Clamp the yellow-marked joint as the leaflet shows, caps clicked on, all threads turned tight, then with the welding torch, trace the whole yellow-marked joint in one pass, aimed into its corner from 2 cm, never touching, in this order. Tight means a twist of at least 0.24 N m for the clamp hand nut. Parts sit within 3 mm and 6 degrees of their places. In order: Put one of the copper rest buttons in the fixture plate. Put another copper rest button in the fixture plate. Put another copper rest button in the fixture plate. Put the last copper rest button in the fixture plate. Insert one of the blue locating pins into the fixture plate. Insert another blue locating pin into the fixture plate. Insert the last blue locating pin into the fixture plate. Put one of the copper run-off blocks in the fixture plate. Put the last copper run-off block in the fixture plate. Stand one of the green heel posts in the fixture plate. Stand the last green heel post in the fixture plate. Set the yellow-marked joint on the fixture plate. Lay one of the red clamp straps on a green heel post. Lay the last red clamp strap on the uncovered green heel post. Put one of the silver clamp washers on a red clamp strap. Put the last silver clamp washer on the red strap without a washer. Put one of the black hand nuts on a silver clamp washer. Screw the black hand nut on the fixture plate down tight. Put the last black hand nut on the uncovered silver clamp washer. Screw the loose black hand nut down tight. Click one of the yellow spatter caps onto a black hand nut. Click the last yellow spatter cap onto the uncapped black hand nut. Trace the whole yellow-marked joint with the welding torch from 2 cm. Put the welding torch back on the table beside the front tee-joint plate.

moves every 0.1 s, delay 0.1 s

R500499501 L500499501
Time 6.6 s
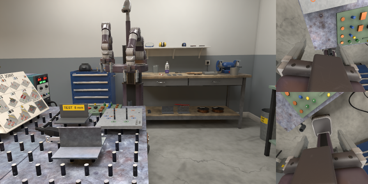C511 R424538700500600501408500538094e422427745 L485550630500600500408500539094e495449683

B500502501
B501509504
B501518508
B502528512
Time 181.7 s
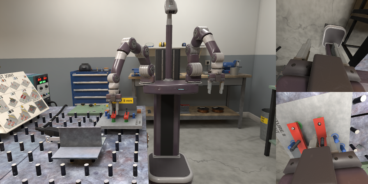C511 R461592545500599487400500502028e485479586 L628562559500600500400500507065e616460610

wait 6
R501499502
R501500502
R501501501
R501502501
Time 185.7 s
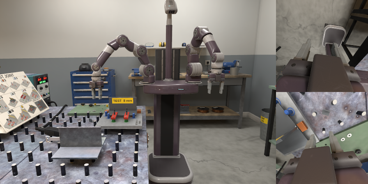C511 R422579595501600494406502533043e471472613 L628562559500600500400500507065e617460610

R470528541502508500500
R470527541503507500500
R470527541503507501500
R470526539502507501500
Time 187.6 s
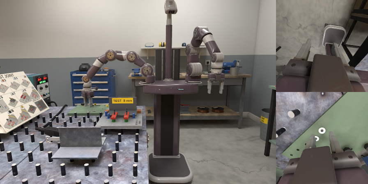C511 R397602628500600500415500552043e448497629 L628562559500600500400500507065e617460610

R500514500500500500495
R501518499
R501518499
R501514500
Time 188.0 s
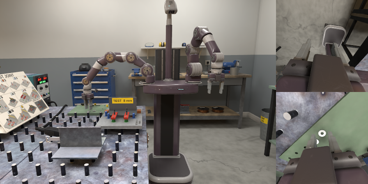C511 R397608627500600500415500552038e447501629 L628562559500600500400500507065e617460610

R501511500
R501507500
R501505500
hold
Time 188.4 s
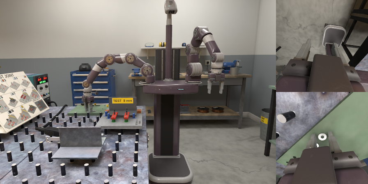C511 R397613627500600500415500552038e445505628 L628562559500600500400500507065e617460610

hold
hold
R501499500
R501498500
hold
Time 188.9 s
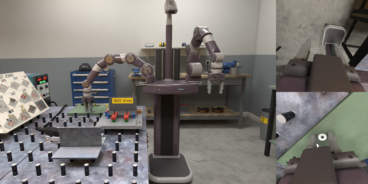C511 R397613627500600500415500552038e445505628 L628562559500600500400500507065e617460610

hold
hold
R501498500500500501476
hold
hold
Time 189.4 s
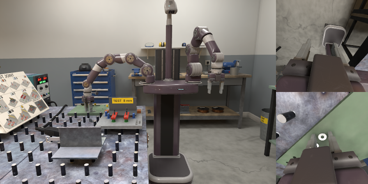C511 R397612627500600500415500552033e445505628 L628562559500600500400500507065e617460610

hold
R501498500
R502492499
R504484496
R510482487
